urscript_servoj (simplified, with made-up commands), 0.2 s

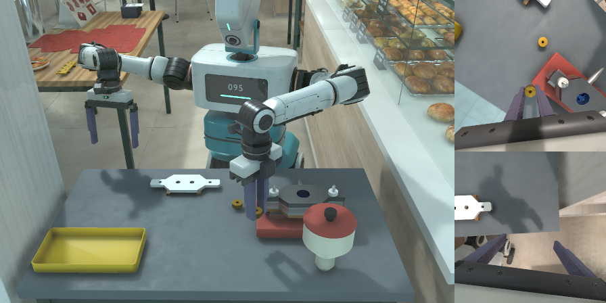R joints 146 80 -121 127 -73 98 -138, 343 -340 94, 14 1 -99, 8 -100 0, 128. L joints 117 24 -112 68 -63 91 101, 555 175 95, -1 1 -100, -88 47 1, 27. Torso joints 193. Base. Camera 1384 386 788, -81 -27 -52, -31 95 -3
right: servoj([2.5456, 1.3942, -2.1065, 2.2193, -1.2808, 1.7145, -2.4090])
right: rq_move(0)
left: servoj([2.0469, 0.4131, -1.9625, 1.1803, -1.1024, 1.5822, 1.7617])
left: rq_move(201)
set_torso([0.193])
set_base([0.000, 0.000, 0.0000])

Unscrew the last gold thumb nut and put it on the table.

right: servoj([2.5456, 1.3949, -2.1066, 2.2188, -1.2804, 1.7144, -2.4099])
left: servoj([1.9580, 0.3272, -1.9516, 1.0871, -1.1292, 1.5312, 1.6523])
left: rq_move(223)
set_base([0.000, 0.000, 0.0001])
